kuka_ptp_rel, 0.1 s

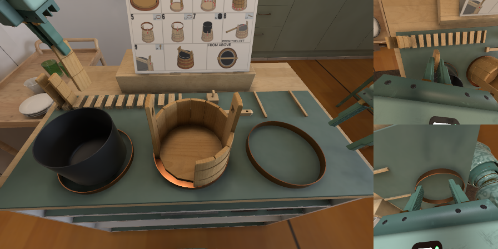R joints 54 91 -33 115 145 -105 147, 408 -395 103, 0 33 -94, -100 -1 0, 60. L joints 144 48 -114 91 143 -101 54, 575 279 241, 21 -7 -97, -29 -96 1, 9. Torso joints 207. Base. Camera 202 -3 413, 62 -2 -78, -3 -100 0

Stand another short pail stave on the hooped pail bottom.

L: PTP_REL {A1 1.12, A2 -0.15, A3 1.55, A4 3.00, A5 2.70, A6 -1.37, A7 -1.49}
L: GRIP(0.3)
